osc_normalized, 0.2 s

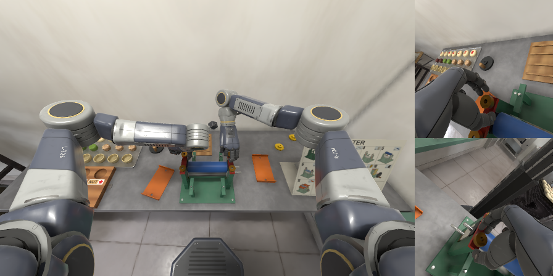R 471 -102 1026, 0 0 -100, -99 -11 0, 38, tips 15 21 124, 23 74 125, 7 74 125, -10 40 67, -21 39 59. L 469 102 1027, 0 0 -100, -69 -72 0, 40, tips 15 -19 125, 24 -74 126, 7 -74 126, -10 -40 66, -21 -39 60. Base. Head 0 48. Camera 114 0 1529, 67 0 -75, 0 -100 0

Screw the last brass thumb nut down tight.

[0.000, 0.002, -0.018, 0.008, -0.002, 0.070, 0.17, 0.000, 0.000, 0.000, 0.000, 0.000, 0.000, 0.000, 0.000, 0.000, 0.000, 0.000, 0.000, 0.000, 0.000, 0.000, -0.004, 0.000, -0.018, -0.001, -0.001, 0.069, 0.18, 0.000, 0.000, 0.000, 0.000, 0.000, 0.000, 0.000, 0.000, 0.000, 0.000, 0.000, 0.000, 0.000, 0.000, 0.000, 0.000, 0.000, 0.000, 0.000, 0.000]
